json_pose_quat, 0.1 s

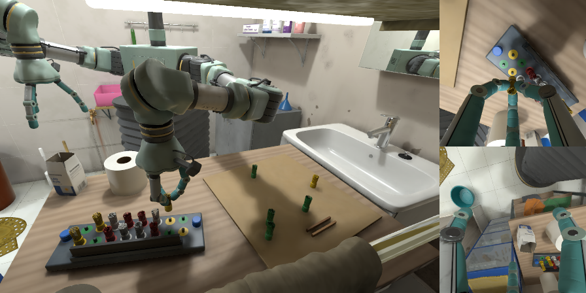R 449 -81 202, 0 0 -100, 0 100 0, 142, tips 0 -82 147, 71 41 147, -71 41 147. L 514 359 98, 0 0 -100, 96 27 0, 9, tips 0 11 146, 12 -7 146, -11 -6 146. Base. Camera 784 590 413, -81 -32 -48, -38 92 3
{"right": {"position": [0.449, -0.081, 0.202], "rotation": [0.001, 0.000, -1.000, 0.001], "gripper": 0.142, "thumb": [0.000, -0.082, 0.147], "index": [0.071, 0.041, 0.147], "middle": [-0.071, 0.041, 0.147]}, "left": {"position": [0.514, 0.359, 0.098], "rotation": [0.001, -0.605, -0.796, 0.000], "gripper": 0.009, "thumb": [0.000, 0.011, 0.146], "index": [0.012, -0.007, 0.146], "middle": [-0.011, -0.006, 0.146]}, "base": [0.000, 0.000, 0.000]}

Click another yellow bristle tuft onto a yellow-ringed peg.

{"right": {"rotation": [0.001, 0.000, -1.000, 0.000]}, "left": {"position": [0.514, 0.360, 0.083], "rotation": [0.000, -0.605, -0.796, 0.000], "gripper": 0.017, "thumb": [0.000, -0.011, 0.131], "index": [-0.017, 0.010, 0.123], "middle": [0.017, 0.010, 0.123]}}
